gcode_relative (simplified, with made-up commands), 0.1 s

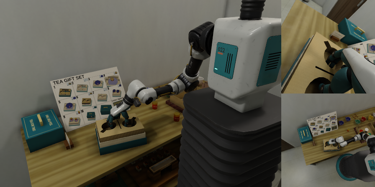R 352 -357 86, 0 -1 -100, 98 -22 0, 50, tips 15 14 125, 24 79 125, 6 79 125, -10 41 65, -22 40 58. Base. Camera 575 460 673, -35 -83 -43, -91 41 -3

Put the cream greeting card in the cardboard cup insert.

G91 G1 X0.0 Y0.0 Z2.0 A0.0 B0.0 C0.0 S50.0
M100 (ring) 0.0 -1.1 0.2
